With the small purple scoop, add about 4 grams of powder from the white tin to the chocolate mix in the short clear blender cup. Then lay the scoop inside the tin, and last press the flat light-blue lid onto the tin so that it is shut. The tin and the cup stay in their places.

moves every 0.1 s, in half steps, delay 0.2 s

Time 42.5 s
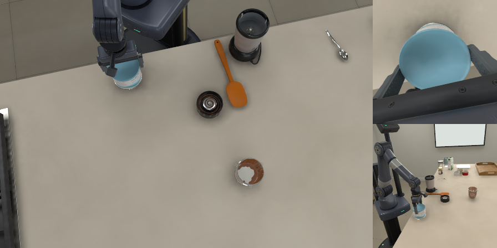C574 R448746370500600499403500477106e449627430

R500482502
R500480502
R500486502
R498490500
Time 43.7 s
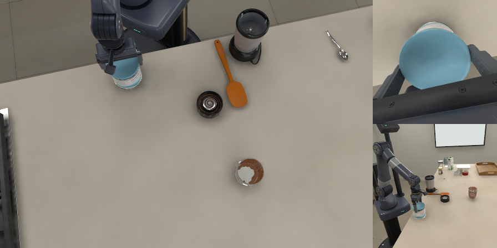C574 R448742370500600500403500477106e449626433

R500502502
R500506502
R500512502
R500516502
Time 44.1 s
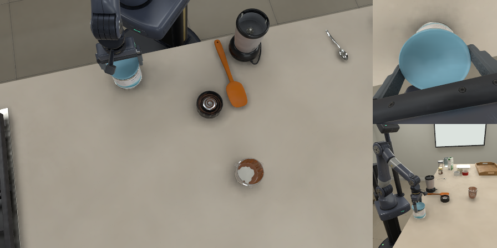C574 R448743370500600500403500477106e450626432

R500514502
R498510501
hold
hold
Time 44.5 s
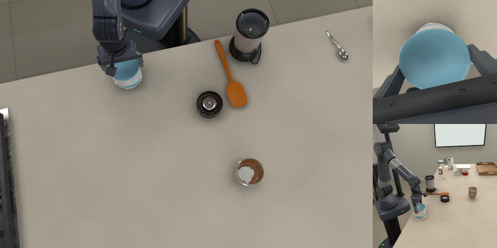C574 R448746370500600500403500477106e449627430

R500500502
hold
hold
hold
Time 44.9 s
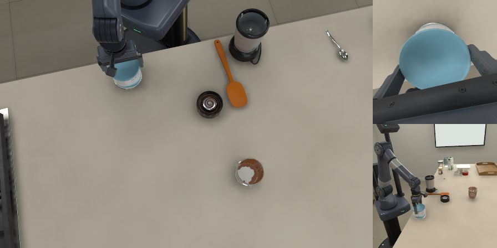C574 R448746370500600500403500477106e449627430

hold
hold
hold
R500500502500500500510
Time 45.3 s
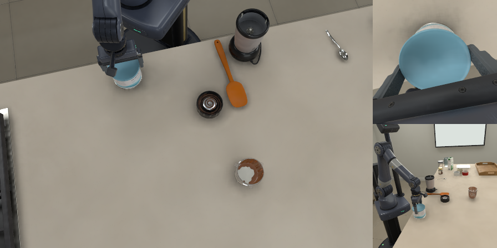C574 R448746370500600500403500477106e449627430

hold
hold
hold
R498496500
